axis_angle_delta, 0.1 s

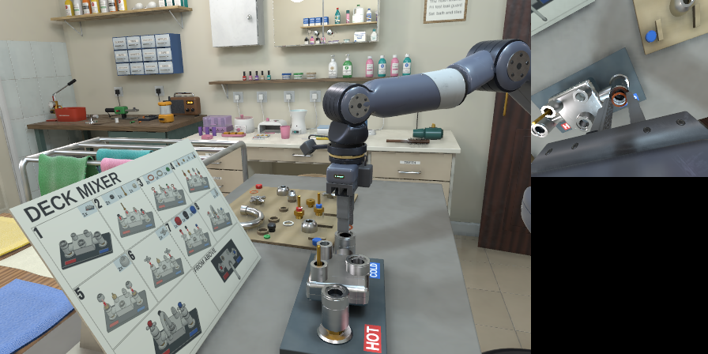R 577 417 114, 0 0 -100, -7 -100 0, 27. Base. Camera 476 1126 416, 33 -90 -28, -94 -33 -4

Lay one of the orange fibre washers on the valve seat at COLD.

position: 0.0 0.0 -0.1; gripper: 2.2
base: 0.0 0.0 0.0
